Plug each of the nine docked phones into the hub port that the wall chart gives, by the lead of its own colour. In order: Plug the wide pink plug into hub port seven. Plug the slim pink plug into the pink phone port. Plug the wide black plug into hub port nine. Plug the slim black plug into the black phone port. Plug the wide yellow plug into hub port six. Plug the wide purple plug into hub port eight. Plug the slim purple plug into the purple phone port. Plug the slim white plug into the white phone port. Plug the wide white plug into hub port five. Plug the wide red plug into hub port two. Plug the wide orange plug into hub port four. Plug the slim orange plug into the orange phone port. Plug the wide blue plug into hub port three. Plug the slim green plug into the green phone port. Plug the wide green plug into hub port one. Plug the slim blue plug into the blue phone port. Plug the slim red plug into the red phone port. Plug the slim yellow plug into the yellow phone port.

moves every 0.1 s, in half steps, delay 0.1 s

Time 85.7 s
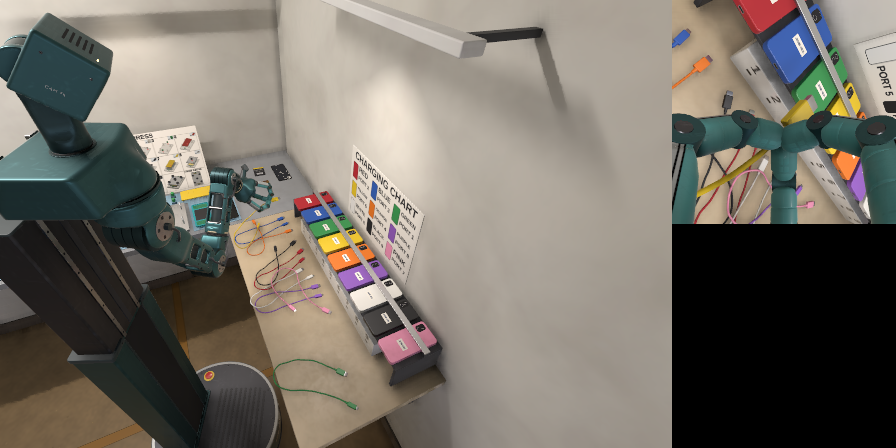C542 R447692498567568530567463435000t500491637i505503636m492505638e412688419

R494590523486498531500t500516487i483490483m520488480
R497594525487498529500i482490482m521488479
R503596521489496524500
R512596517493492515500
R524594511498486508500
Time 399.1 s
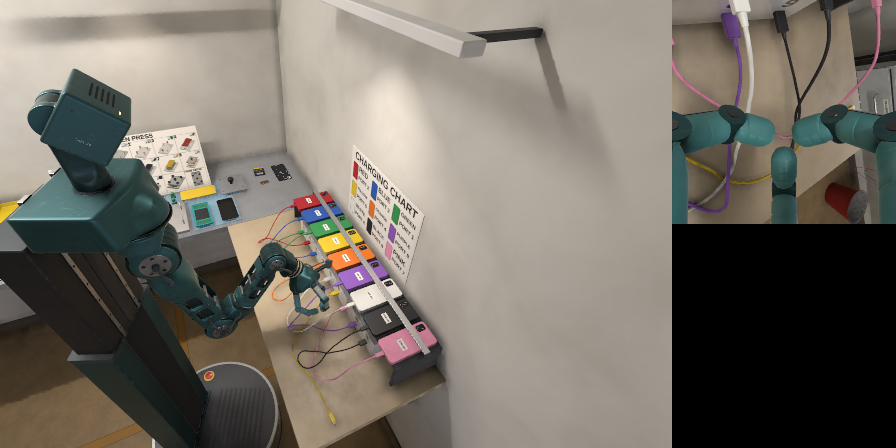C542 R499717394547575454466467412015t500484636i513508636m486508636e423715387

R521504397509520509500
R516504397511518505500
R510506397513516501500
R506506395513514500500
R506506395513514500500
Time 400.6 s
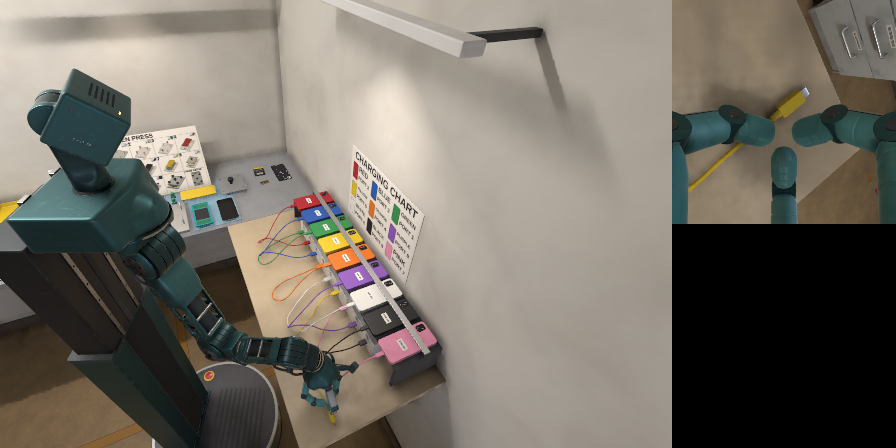C542 R505742337520589459443477421015t500484636i513508636m486508636e428714369

hold
hold
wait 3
Re497492501
R500502500e492484503
R500502500e489478504
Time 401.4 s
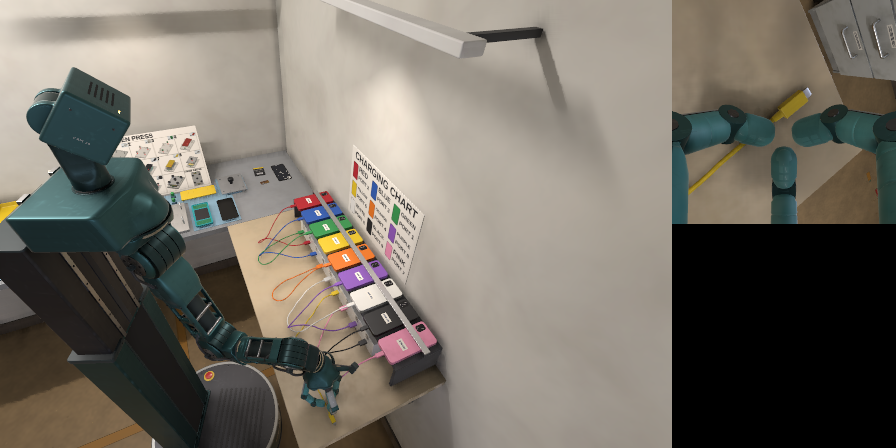C542 R505742337520589459443477421015t500484636i513508636m486508636e427714370

Re489474504
Re489468504
Re487464505
Re489462506
Re489462504
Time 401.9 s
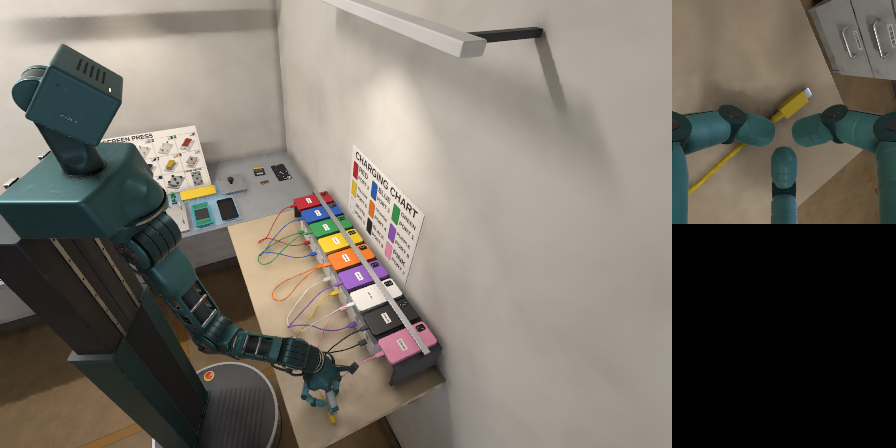C542 R505742337520589459443477421015t500484636i513508636m486508636e425706371

Re491462505
Re492462503
R500500500e492464503
Re495468502
Re497472501
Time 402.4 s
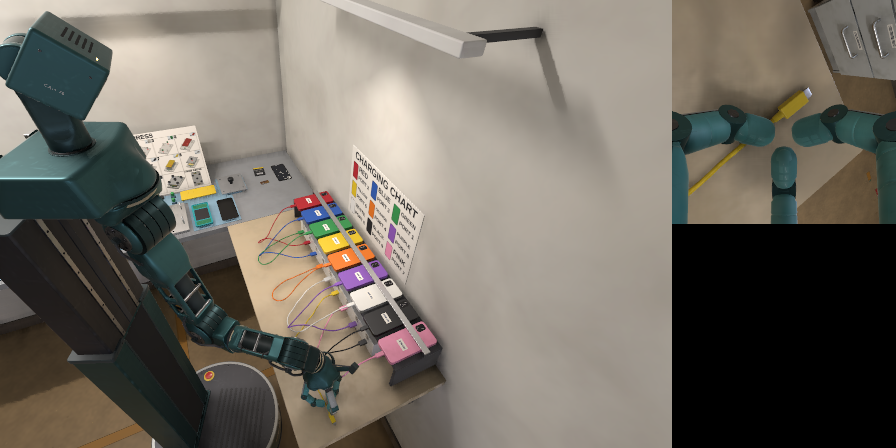C542 R505742337520589459443477421015t500484636i513508636m486508636e423696371

R500498500e497476501
Re497482501
hold
hold
hold
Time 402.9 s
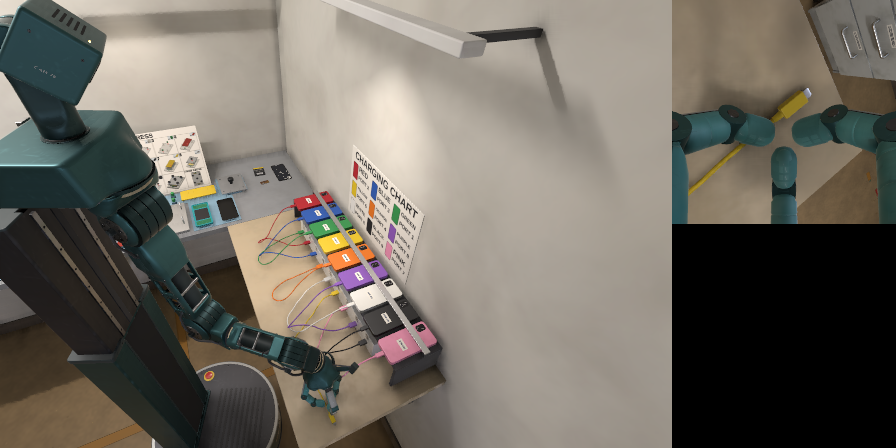C542 R505742337520589459443477421015t500484636i513508636m486508636e422690372

hold
R503512493
R507526485
R507528485
R505524489
R503518495
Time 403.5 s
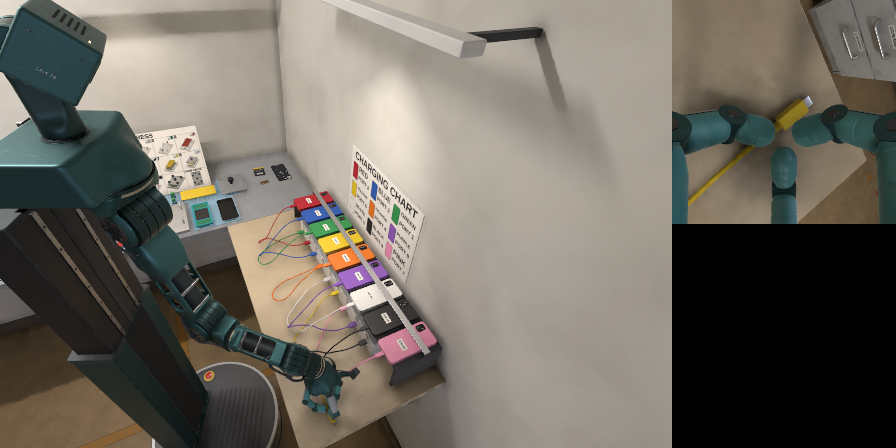C542 R506747335520589459443477421015t500484636i513508636m486508636e424690370

R502512496
R501506498
hold
hold
R500502500t500505500i496498500m504498500
hold
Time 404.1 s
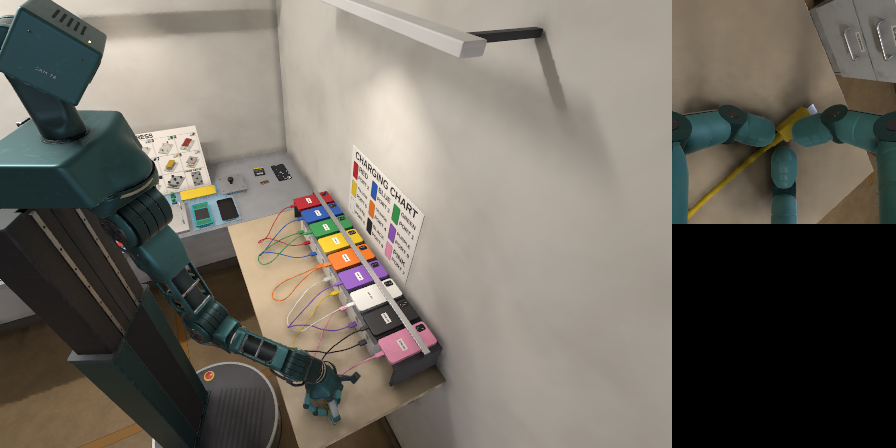C542 R506749334520589459443477421015t500484636i513508636m487508636e424690370

R502502501
R502504501t500504497i493496495m507496495
Rt500509494i487492490m513493490
Rt500509493
Ri492495494
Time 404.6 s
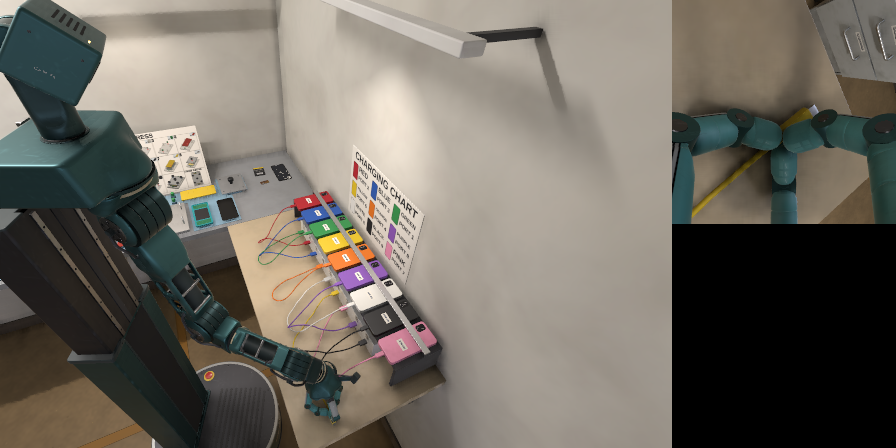C542 R507750334520589459443477421002t500490635i506503633m491505635e425689370

Rt500507495i493496495m510494492
Rt500506497i495497497m509495494
Rt500505497i496498498m508496495
Rt500504498m507496496
Rt500508495i492496495m511494492
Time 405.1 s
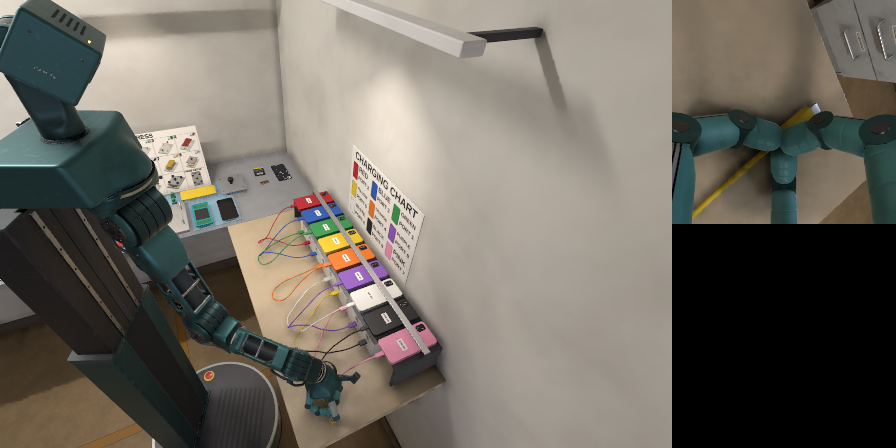C542 R507750334520589459443477421001t500490636i505503633m491505636e425689370

R500500500t500513490i486492488m517490485
R500496500t500514489i485491486m519489483
R500492500t500513490i486492488m518490484
R501490498501500498500t500511492i489494491m514492488
R501488498
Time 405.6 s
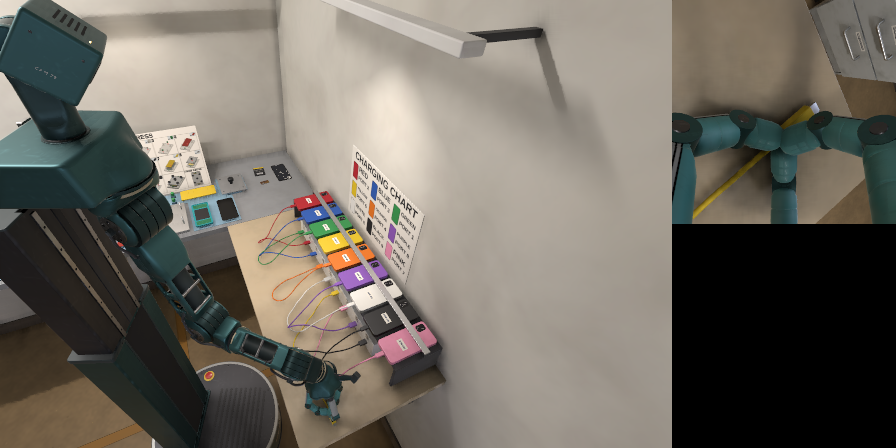C542 R507749334520589460443477421001t500490636i505503634m491505636e424690370

R500492500m515492488
hold
hold
hold
R479484521505490504500
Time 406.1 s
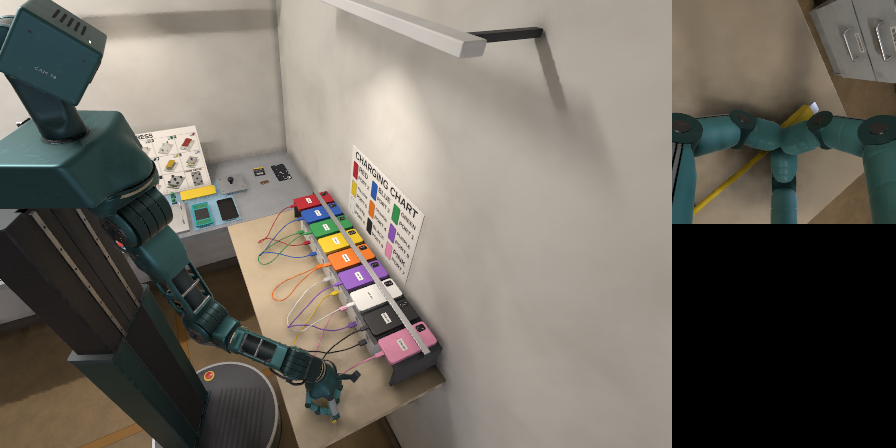C542 R507747334521589460443478421001t500490636i505503634m491505637e424690370

R458470544512480508500
R446468556516474509500t500512492i488493490m516491487
R444468560515472511500t500513490i486492488m517490484
R445466567516472514500t500515489i484491486m519489482
R443466575515474516500t500515488i483490485m520488481
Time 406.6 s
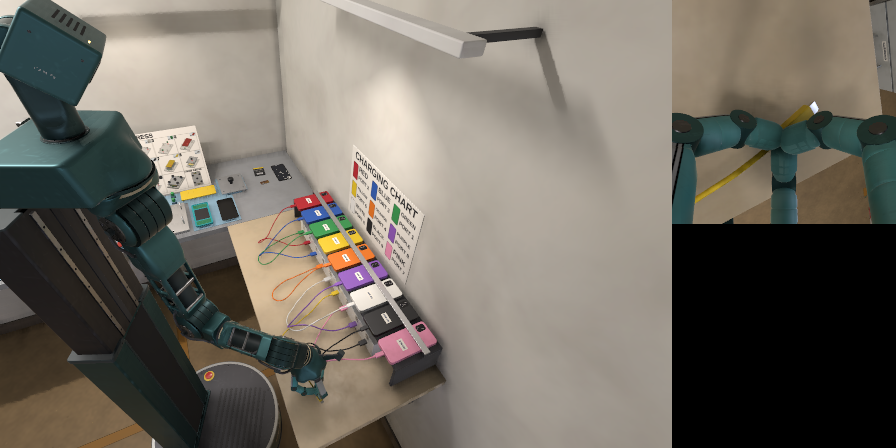C542 R495740347521594474462483409000t500490637i505503634m491505637e417691373

R444466578515476511500
R449464578515476505500t500516487i483490484
R450466576519476498500
R451470574521476492500
R452470575520474489500
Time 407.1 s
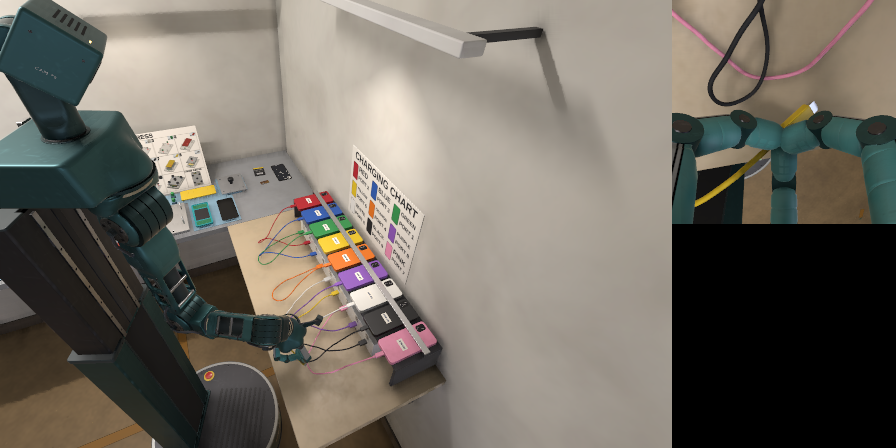C542 R480730371523597495486498401000t500491637i505503635m491505637e405692379

R453470578516474490500
R456472581506474496500
R457474584499474502500
R458476586496474505500
R457478588496474505500
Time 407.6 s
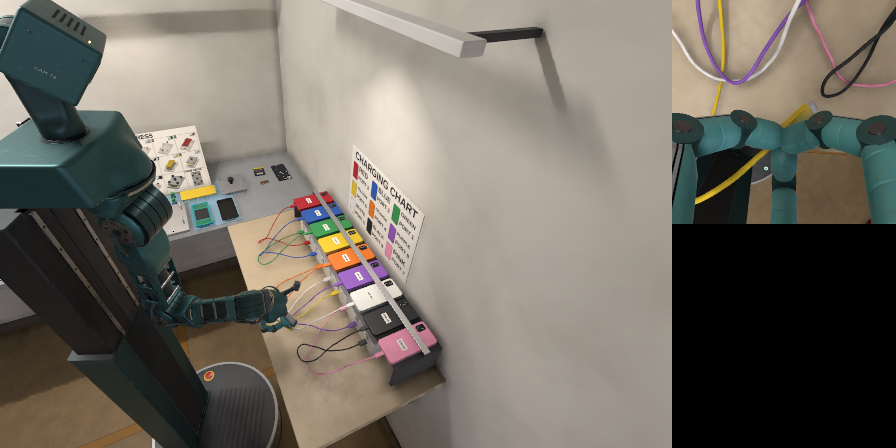C542 R469723391526597505508503400000t500491637i505503635m491505637e396691380

R457478588495474506500
R458478586495474506500
R459478589495476506500
R457478593495480506500
R455480594493484506500
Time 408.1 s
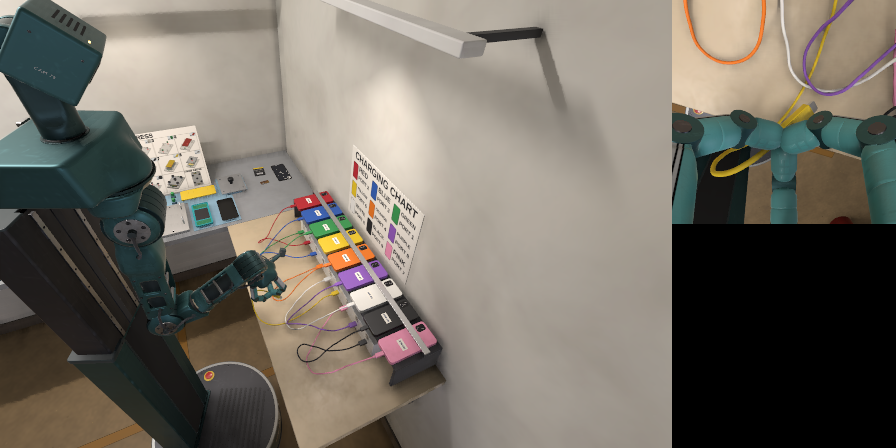C542 R457717415520598504531497405000t500491637i505503635m491505637e396691375

R453482593493484506500
R455484594493484506500
R462488593495482502500
R484492592498480495500
R509498586501476487500
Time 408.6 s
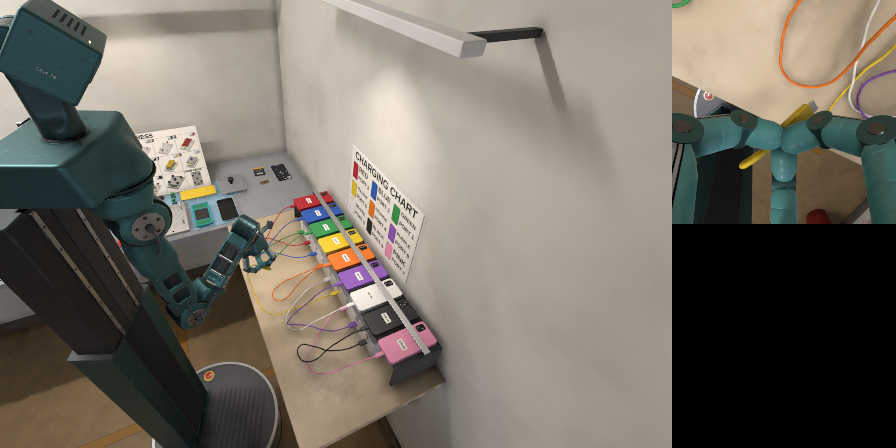C542 R446713440517598499546491412000t500491637i505503635m491505637e408692381

R538506570503474484500
R561512554504474482500
R577516542507474481500
R587518536507476481500
R590520530506478483500
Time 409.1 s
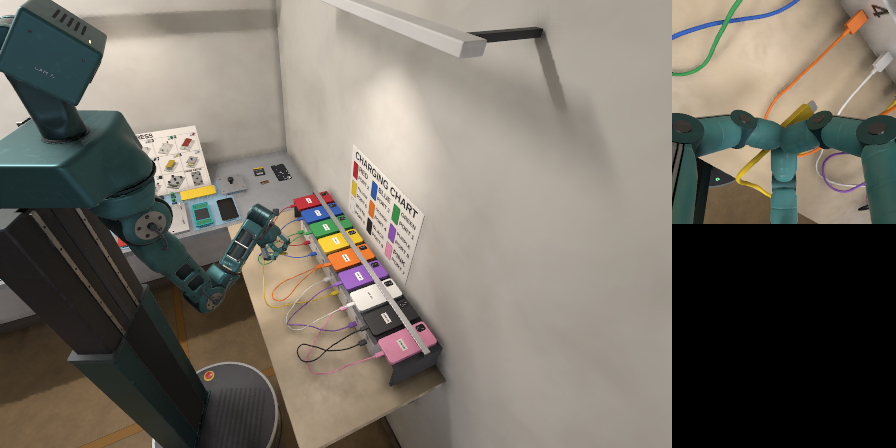C542 R463716457533594509565484426000t500491637i505503635m491505637e418690394

R590520530505480485500
R580520528503480484500
R566516524504480482500
R545512516507484481500
R524510509506490483500
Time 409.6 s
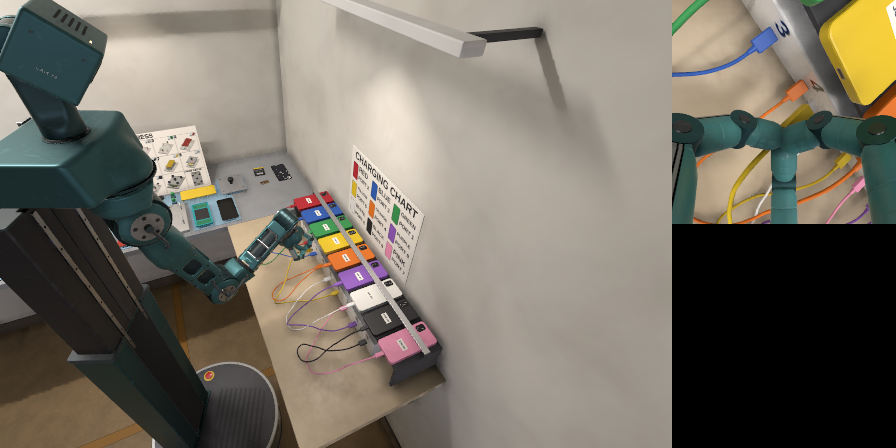C542 R482721464544588518574476437000t500491637i505503635m491505637e425687398

R516508508505496489500t500515489i484491486m519489483
R516504509t500512491i488493490m516491487
R513502506501500498500
R505502503i487493489m516491486
hold
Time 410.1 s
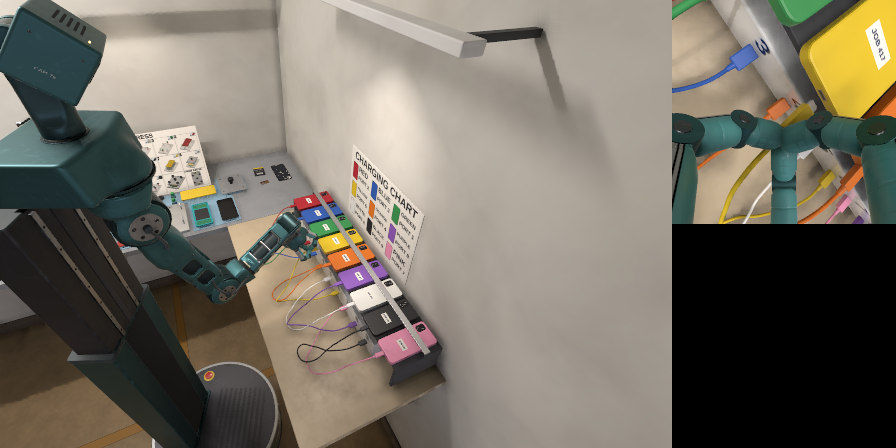C542 R487722466549584522574473438000t500491637i505503635m492505638e426687398

hold
hold
hold
R502502501503502495500
R505502504505502489500
